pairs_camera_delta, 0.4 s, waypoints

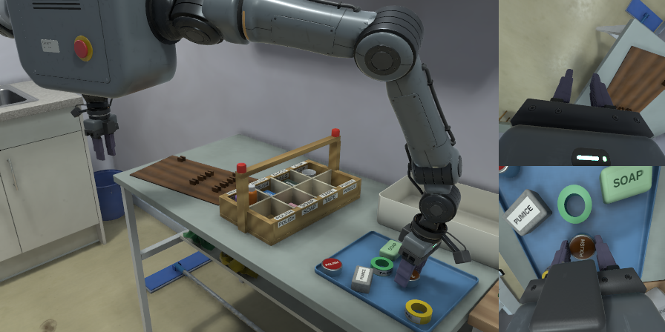R 361 246 1005, -12 84 53, 73 -29 61, 48. L -460 -39 1417, 2 92 40, 51 -35 79, 34. Base. Camera 666, -3 -92 -40

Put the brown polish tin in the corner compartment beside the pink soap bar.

R: position x=-10 y=-71 z=-24 rotation rx=-0.1 ry=+0.1 rz=-0.1 grip=-6 | L: position x=+1 y=+0 z=+0 | base forward=+0 left=+0 turn_left=+0.0
